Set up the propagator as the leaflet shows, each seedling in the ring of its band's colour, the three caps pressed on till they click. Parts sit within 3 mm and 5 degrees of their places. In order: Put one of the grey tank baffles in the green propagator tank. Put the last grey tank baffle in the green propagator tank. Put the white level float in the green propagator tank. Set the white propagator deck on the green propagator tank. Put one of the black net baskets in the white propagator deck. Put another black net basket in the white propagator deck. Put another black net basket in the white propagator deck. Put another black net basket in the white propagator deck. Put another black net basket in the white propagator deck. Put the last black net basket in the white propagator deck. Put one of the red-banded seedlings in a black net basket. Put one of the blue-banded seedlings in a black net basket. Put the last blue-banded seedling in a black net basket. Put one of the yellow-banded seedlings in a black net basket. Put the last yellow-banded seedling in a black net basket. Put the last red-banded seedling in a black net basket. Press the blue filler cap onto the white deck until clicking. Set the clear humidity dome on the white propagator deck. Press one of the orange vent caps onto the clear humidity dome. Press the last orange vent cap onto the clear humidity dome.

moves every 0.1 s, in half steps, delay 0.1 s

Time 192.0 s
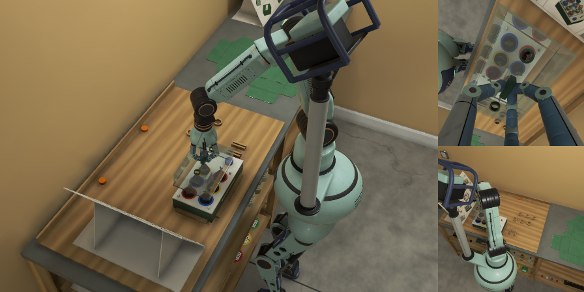C546 R492807533500600500410500544006t500482647i507505644m495505645e564697550

R498530504495504492500
R500544504497502494500
R500546500
R500544500
R500536500500500500500
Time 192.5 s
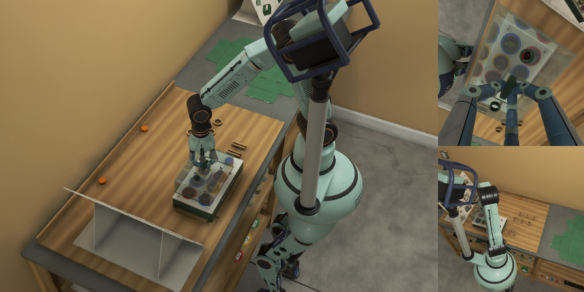C546 R492818533505600497411506545006t500482647i507505644m495505645e555700549

R500526502m512488490
R502520502
R502516500
R500508500
hold
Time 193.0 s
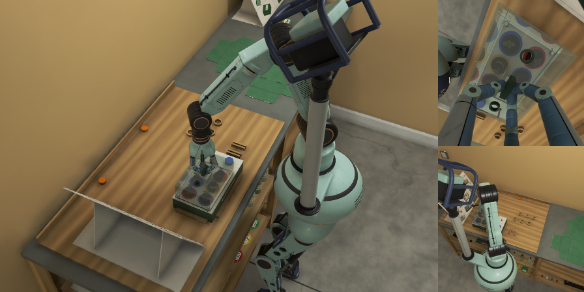C546 R492823533505600497411506545006t500482647i506505644m495505645e552702549

hold
R500502500t500507497i494496497m506494496
Rt500499500i499500500m501500500
R500500500t500498500i502501500m498501500
Rt500496500i504502500m496502500
Rt500496500i504502500
Rm497501500
Rt500501500i502501500m498501500
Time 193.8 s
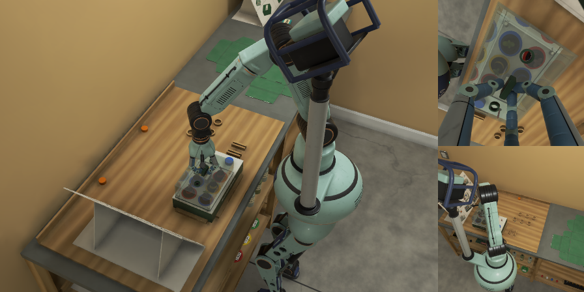C546 R492823533505600497411506545015t500477647i510507644m491507645e552702549

hold
R500492500i503501501m494503501
R500476500i505502502m493503501
R496464502500498500500i505502502
R495458507500494500500m496501501
R488466517500486502500i503501501
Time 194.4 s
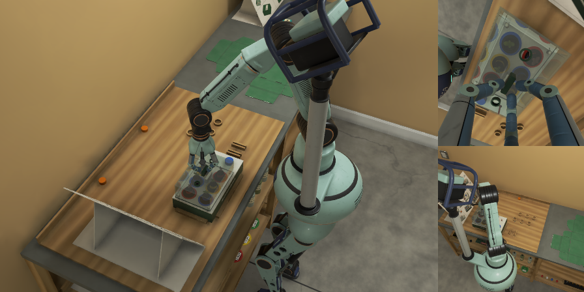C546 R492819533505600497411506544022t500479647i515509646m484510646e554700549

R475480533500476504500
R467494544500468504500m499500500
R463502548502464504500
R463506548502464504500t500499500i501501500m499500500
R463510548502464504500
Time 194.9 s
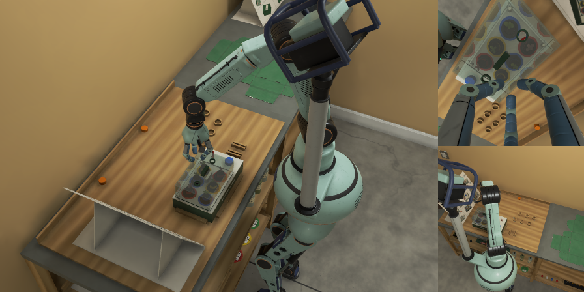C546 R485814543503600498403503522026t500479647i518510647m482510647e554701552

R463512550503462506500
R461514551503462506500
R463516550502464504500i501500500m499501500
R463516550502462504500
R463516550505462506500
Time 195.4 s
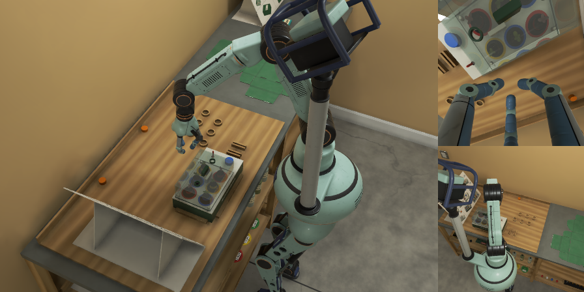C546 R474818558499600500401499483028t500478647i519511647m481511647e545705556

R463518550505462506500
R461518551504464504500t500499500m499500500
R461518551504464504500i501500500
R463520550504462504500
R463520548505462506500
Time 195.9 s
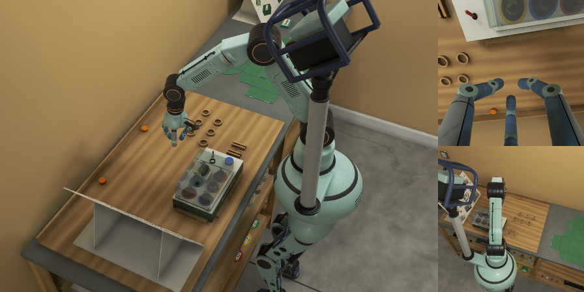C546 R464822570496600502412497453029t500477647i519511647m480511647e538710560

R463518548507464505500i501501500m499501500
R463518550506464503500
R463518550506462503500
R463518550506462503500
R461518549506464503500t500499500
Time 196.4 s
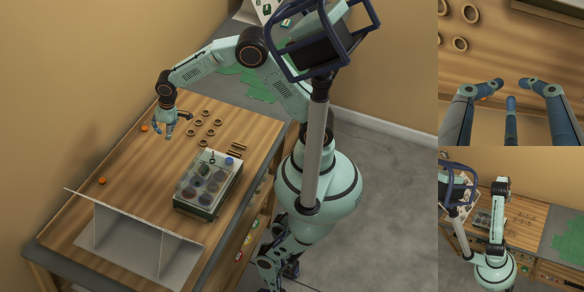C546 R454828584492600504434498425031t500477647i521512647m479512647e530717566

R461520551506464503500
R463520550506462503500
R463520550506464503500
R463520548508464503500t500499500i501500500m499500500
R463520550508464503500
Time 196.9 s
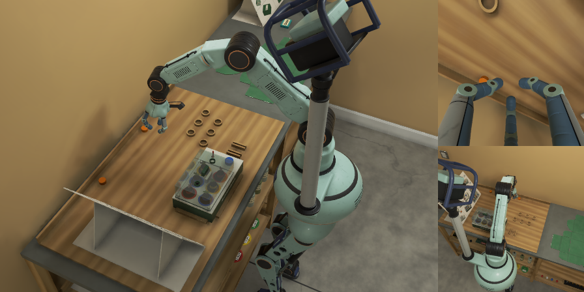C546 R443834599488599506468501405032t500476647i521512647m479512647e521728574

R463522550508462503500
R463524550508462503500
R463524550508464503500i501501500m500501500
R463524546508466503500
R468526540508472501500
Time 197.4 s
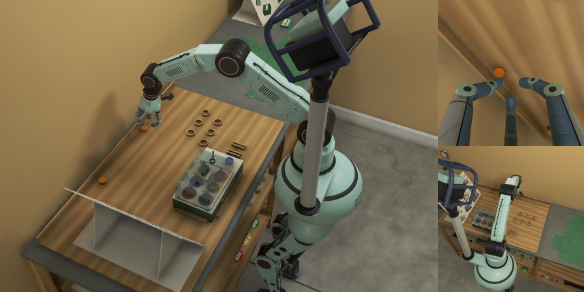C546 R434839612484598507499507400034t500475647i522512647m478512647e516737580

R479524528506480501500
R488518517504488502500
hold
hold
hold
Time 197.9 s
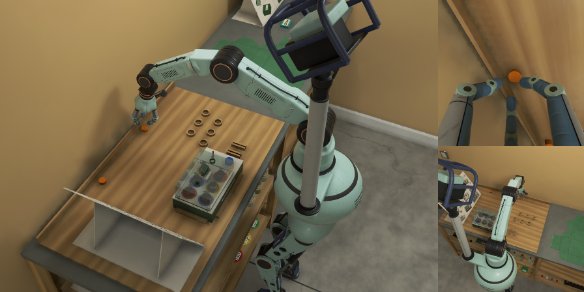C546 R428844619482598509516512402034t500475647i522513647m479513647e512746583

R500512498
R498526498
R498536498
R500540500
R500536500
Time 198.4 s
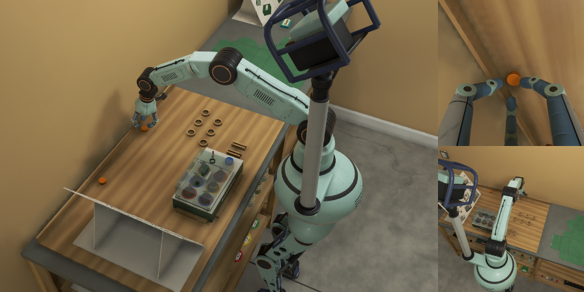C546 R428850619482598509516512402034t500475647i522513647m479513647e511749583

R500524500
R500512500
hold
hold
Rt500506500i495497500m505497500
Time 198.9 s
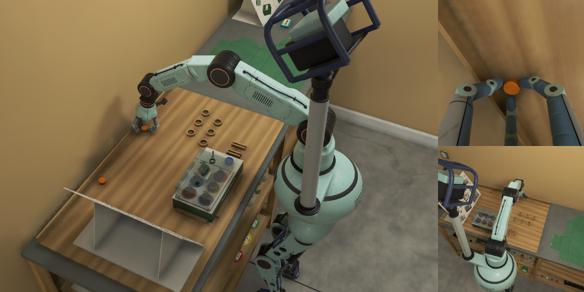C546 R428855619482598509516512402034t500475647i522513647m479513647e510751584

hold
Rt500506500m505497500
Rt500501500i499500500m505497500
Rt500507497i492496496m507495496
Rt500517492i479488488m520488488
Rt500521489i474485484m524486484
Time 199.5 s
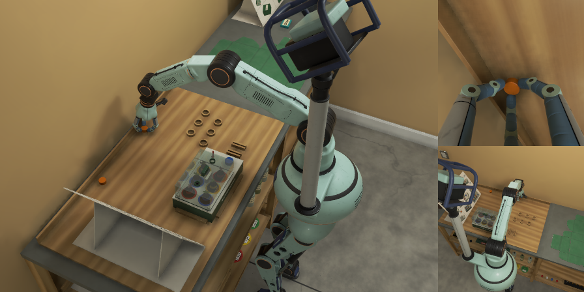C546 R428855619482598509516512402025t500480647i519511647m483510647e510751584

Ri476485485
Rt500516492i479486487m519491489
Rt500513493i481488488m517492489
Rt500514493i481487488m518492489
Rt500515492i480486487m519492488
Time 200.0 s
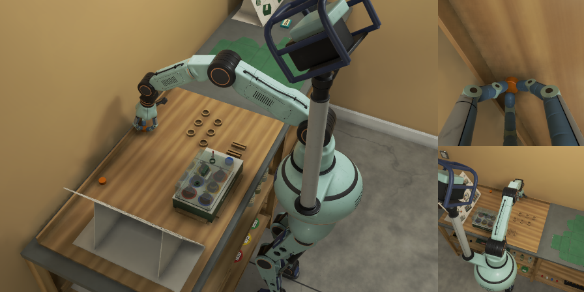C546 R428854619482598509516512402015t500485645i515510645m487505644e510751584

Ri479486486m520491487
R502504500t500516491i478485485m521491486
R502488500t500517490i477485484m522490485
R504468498
R516442484t500519489i476484483m524489484
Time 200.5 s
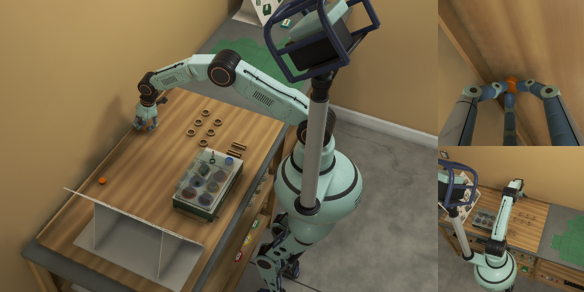C546 R429852619482598509516512402015t500485645i514510645m487505644e510750584

R535428466t500515491i480486487m520492487
R551430448500502500500t500517491i478485486m522491486
R561440435t500519489i475484483m525489483
R569450430500502498500t500522487i473482480m527488480
R573458428500504498500t500523486i472482479m528487479
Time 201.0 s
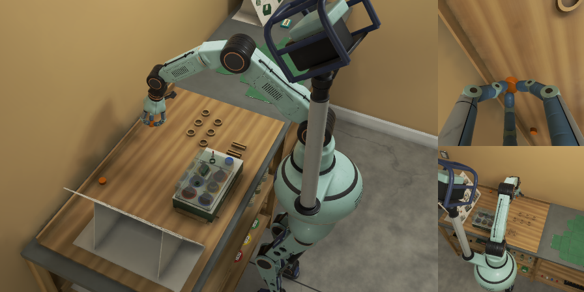C546 R443834604481598510514512402015t500485645i514510645m486504645e524725574

R574464425i471482478m529487478
R576468423500502498500
R576472423498504498500
R576474423
R576474423500502498500
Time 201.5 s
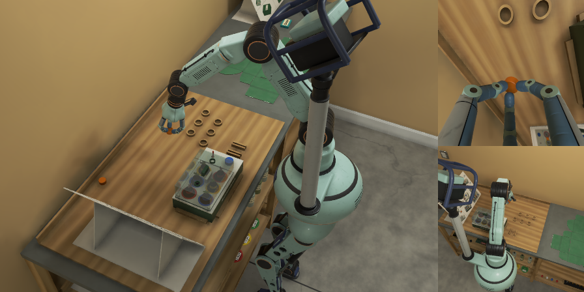C546 R461826585482598510511512401015t500485645i514510645m486504645e537711566

R574474423500504498500
R576474421
R576474421500502498500
R576476423500504498500
R576478423
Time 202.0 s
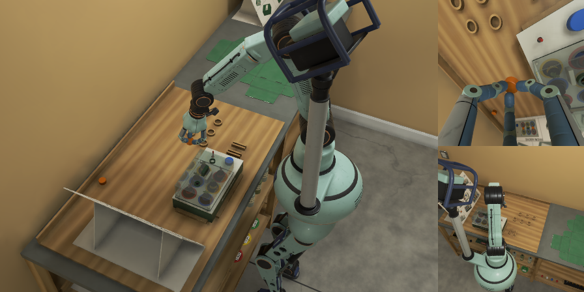C546 R481819565482598512509513401015t500485645i514510645m486505645e556700557

R574482423498502498500
R571486428498502498500
R554496444498502498500
R534504464
R516504482
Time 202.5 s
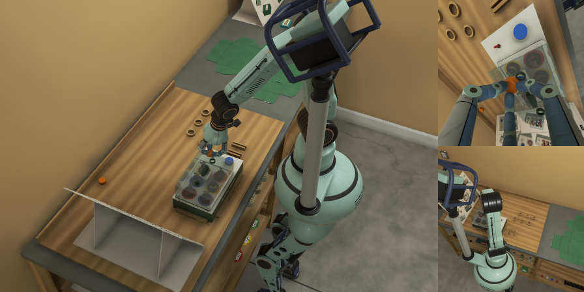C546 R499815547482598512506513401015t500485645i514510645m486505645e572695553

Rt500518489i477485484m523490484
Rt500516491i480486487m521491487
hold
hold
R500488498
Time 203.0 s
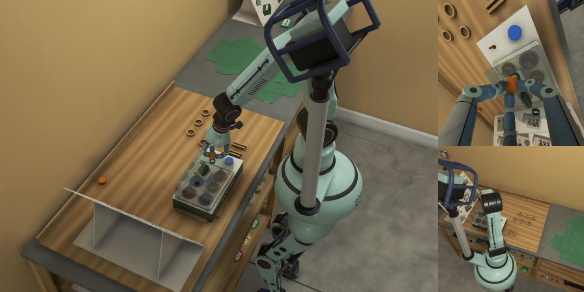C546 R500815546483598511506512401015t500485645i514510645m486505645e573695553

R502478498
R514480496
R525492493
R541512489498500500500
R549528487
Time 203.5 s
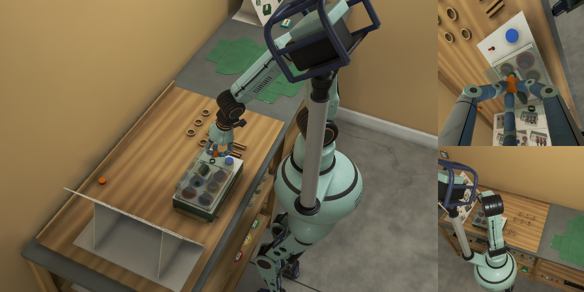C546 R506813544482598511506512401015t500485645i514510645m486505645e579694554

R543528487498500498500
R529520493
R516512496
hold
hold
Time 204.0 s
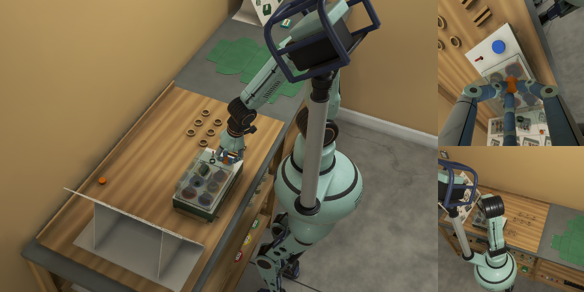C546 R513818542483598510506511401015t500485645i514510645m486505645e581694554

hold
R500508500
R500516502
R500518502
R500514500498500500500
hold
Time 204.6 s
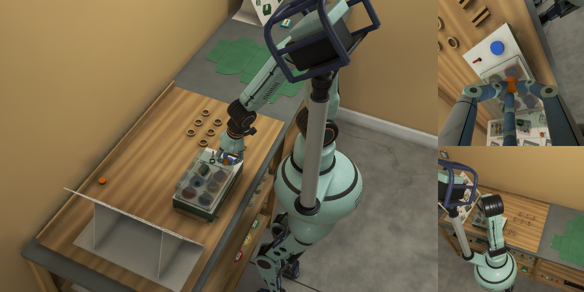C546 R513820542483598510506511401015t500485645i514510645m486505645e578694554

hold
Rt500517490i478486485m522491485
hold
Ri479486486
Rt500511494i485489491m516494491
Rt500499499i497497498m503502498
Rt500491501i506502501m493507501
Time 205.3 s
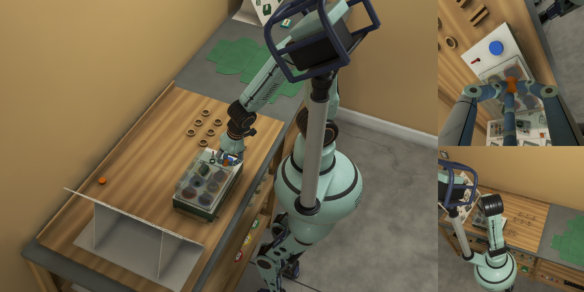C546 R513821542483598509506510401016t500484645i515510645m486504645e578694554

Rt500490502i508503502m491509502
Rt500490502i508504502m490509503
R498500500t500494501i504502501m495504501
Rt500496500m499501500
R500498500t500499500m501499500
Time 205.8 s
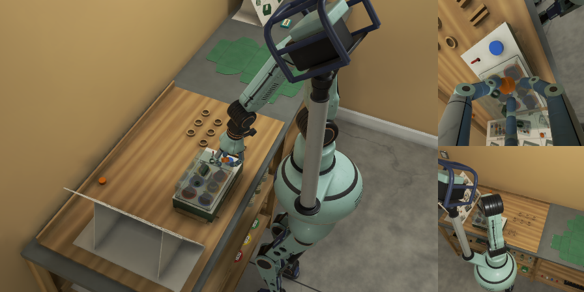C546 R512821542483598509506510401037t500472647i522513647m477514647e578694554

R500482500t500502500
R500466500t500502500m500499500
R500458502500500496500m499500500
R500460502497500490500t500498500i503501500m497501500
R496474502492500483500
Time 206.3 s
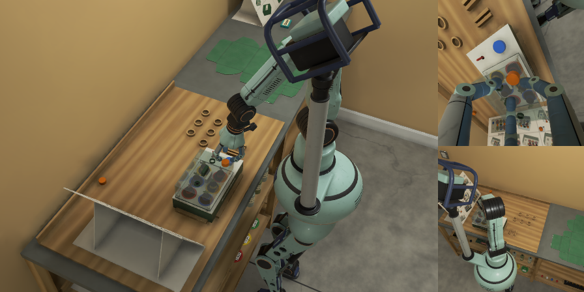C546 R513813542486599508507509401037t500474647i523513647m477513647e584693555

R496492504487500477500t500497500i503502500m497502500
R496512504488500481500
R498522502493500489500
R498516500497500494500
R500506500
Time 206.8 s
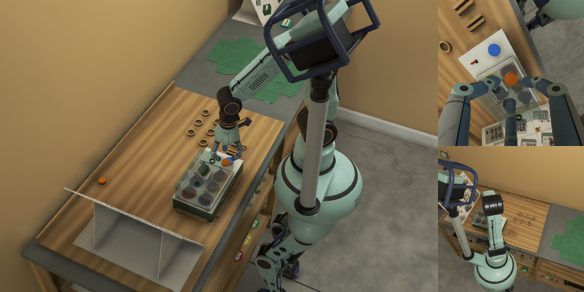C546 R512815543500600500507500400043t500471647i526515647m474515647e578694554

hold
hold
R500518500
R500536500t500501500i499499500m501499500
R498538500t500505498i494496498m506497498
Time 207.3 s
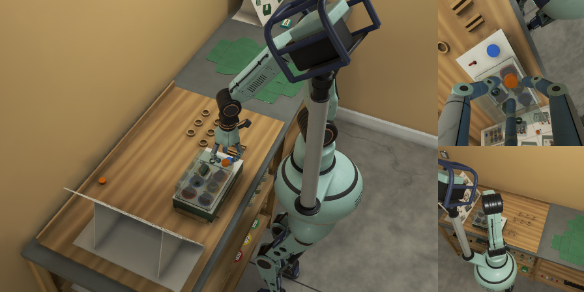C546 R512819543500600500507500400043t500471647i526515647m474515647e573695554

R498530500t500501500i499499500m501499500
R502518500t500505499i494497498m506496498
Rt500499501i501501501m499501501
Rm499501501
Rt500504501i498499501m503499501
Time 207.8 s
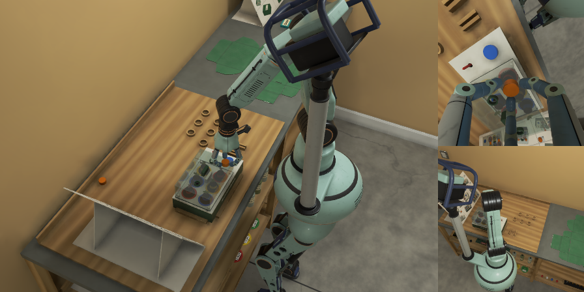C546 R512823543500600500507500400035t500474646i522513646m478512646e570695553

Rt500505500
Rt500506500i496497500m505497500
Rt500506500i496497500m505497500
Rt500505500i496497500m505497500
Rt500505498i494497497m506496497
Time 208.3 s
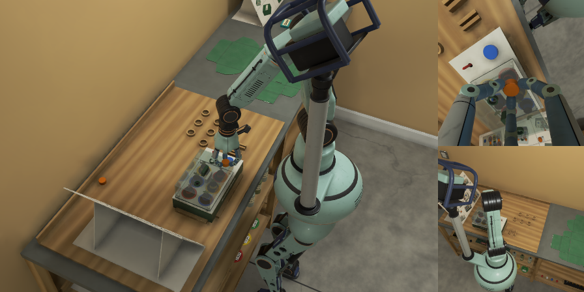C546 R512823543500600500507500400026t500480647i519511647m482511647e570695553

Rt500515492i481489489m519489489
Rt500524486i470483479m529483478
Rt500526484i468482476m532481475
hold
Rm531482476
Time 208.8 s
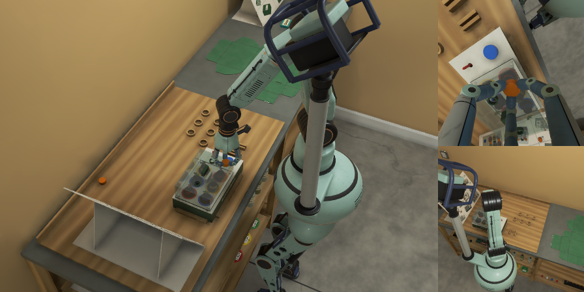C546 R512823543500600500507500400022t500482646i518510646m484510646e570695553

hold
hold
R498484500
R492470501
R473472507
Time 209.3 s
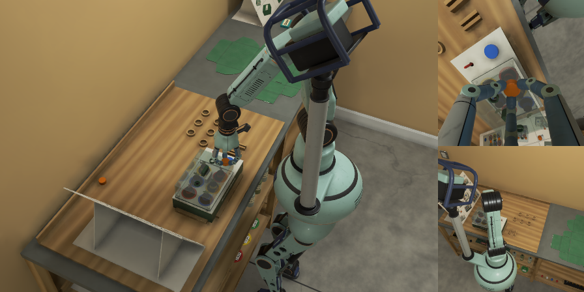C546 R512820543500600500507500400022t500483645i518510646m484510646e572695553

R451480513
R445490514
R455498513
R477502507
hold
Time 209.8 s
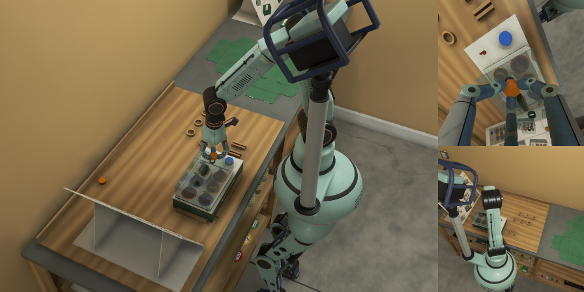C546 R501817546500600500507500400022t500483645i518510646m484510646e566696553

R500500500
hold
R500502500
R498512500
R498524500t500524486i467483476m532482476
R498524502
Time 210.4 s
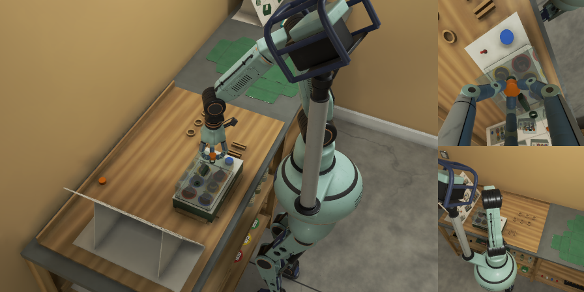C546 R500819546500600500507500400022t500483645i518510646m484510646e563697553

R500516500
R500508500
hold
R500500500
hold
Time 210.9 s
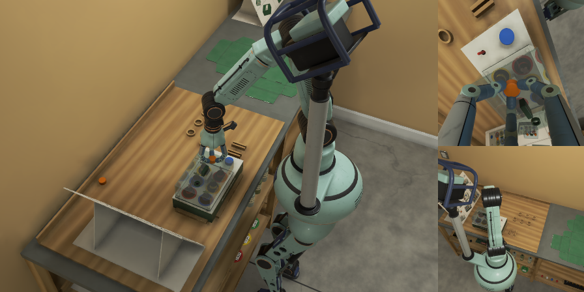C546 R500822546500600500507500400022t500483645i517510646m484510646e561698553

R500500500
R500506500
R500512500
R500516500
R500516500
R500516500
